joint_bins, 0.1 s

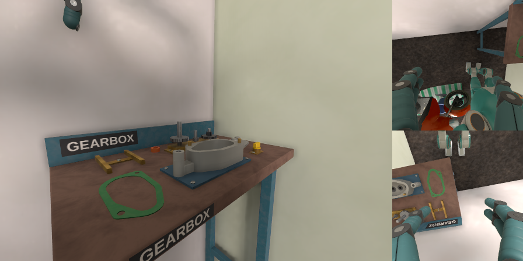R joints 145 43 -79 85 120 -98 -15, 459 16 266, -1 1 -100, -2 100 1, 102, tips 0 -61 145, 12 58 147, -12 58 147. L joints 38 139 17 99 -38 102 -61, 366 329 344, 0 0 -100, 0 -100 0, 126, tips 0 75 145, 12 -74 147, -12 -74 147. Torso joints 368. Base. Head -34 10. Camera 170 -52 148, 81 -56 -17, -57 -82 0

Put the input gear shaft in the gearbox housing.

125 139 126 131 127 128 118 174 128 130 128 128 125 128 128 125 128 128 128 128 127 128 129 128 255 128 128 128 128 128 128 128 128 128 127 128 128 128 128 128
